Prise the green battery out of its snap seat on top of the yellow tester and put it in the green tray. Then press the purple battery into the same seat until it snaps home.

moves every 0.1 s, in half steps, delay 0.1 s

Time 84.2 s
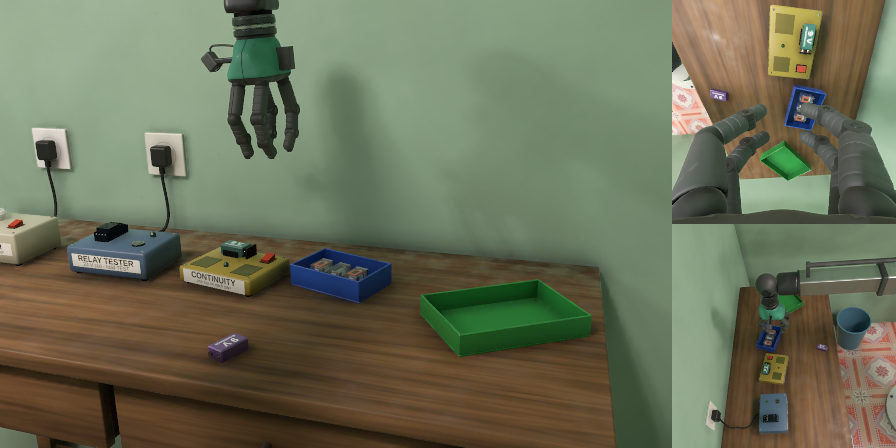C517 R473543493507600497540501592037t518474646i518526647m482526647r482474647e463482469

R438500577501510498500
R448500569500510500500
R459500555500508500500
R470500538500506500500
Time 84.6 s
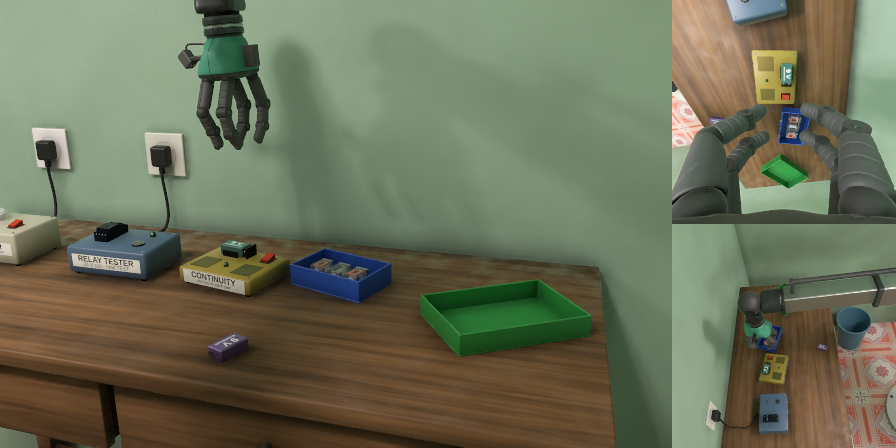C517 R461543510507600496548500588037t518474646i518527647m482527647r482474647e451482487

R481500523500504500500
R493500512
R497500505
hold
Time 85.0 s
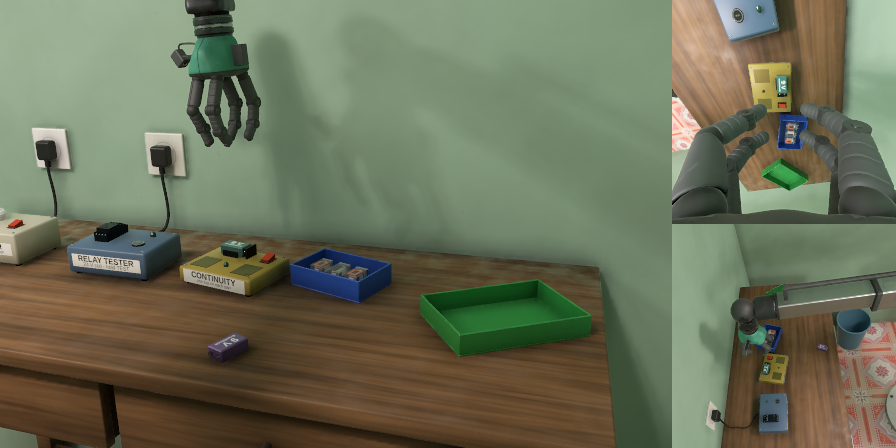C517 R457543515508600496550500587037t518474646i518527647m482527647r482474647e447482493

hold
hold
R501504498
R500514500e500514500
R500526500e500526500
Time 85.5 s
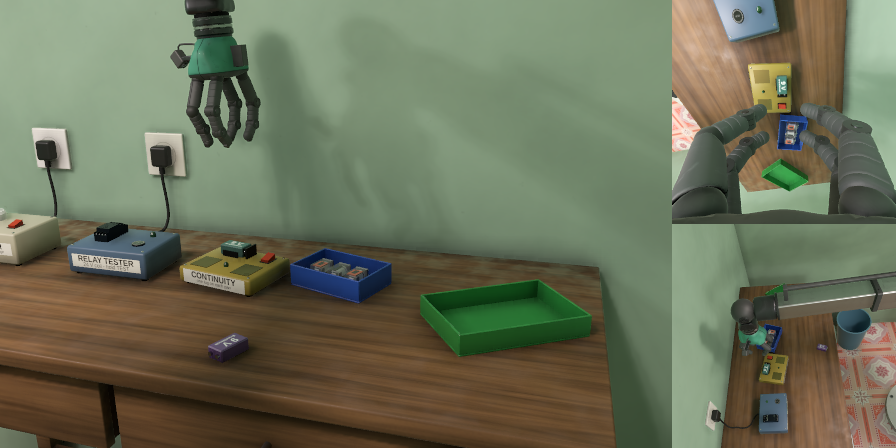C517 R457543515507600496550500587037t518474646i518527647m482527647r482474647e447482493

R500538500e500536500
R500550500e500542500
R500558500e503544499
R500556500e500542500
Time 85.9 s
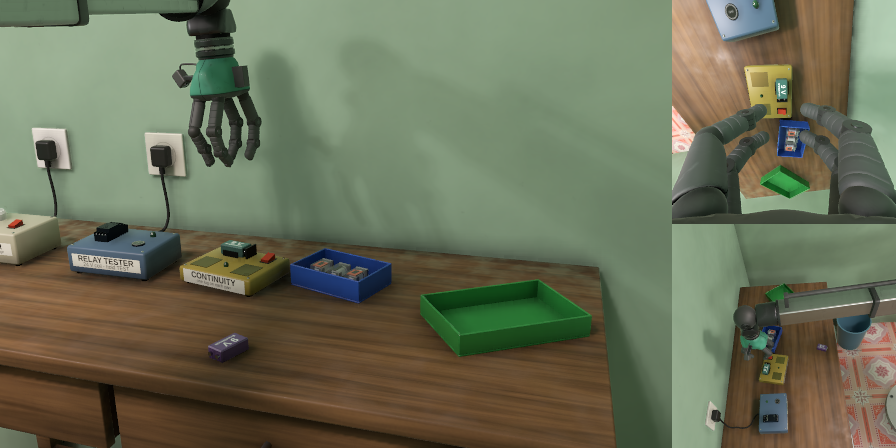C517 R457552515507600496550500587037t518474646i518527647m482527647r482474647e447490493

R500556500e500542500
R500556500e500542500
R500554500e500542500
R500554500e500542500
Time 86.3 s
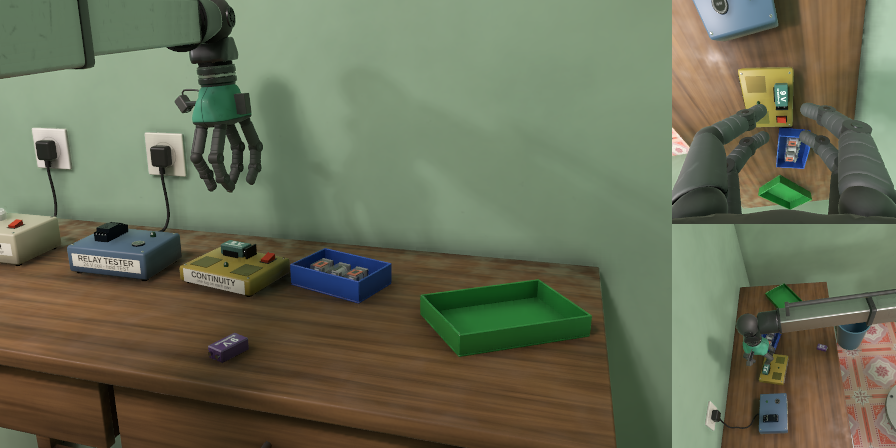C517 R457562515507600496550500587037t518474646i518527647m482527647r482474647e447500493

R500554500e500542500
R500554500e500542500
R500554500e500542500
R500552500e500542500
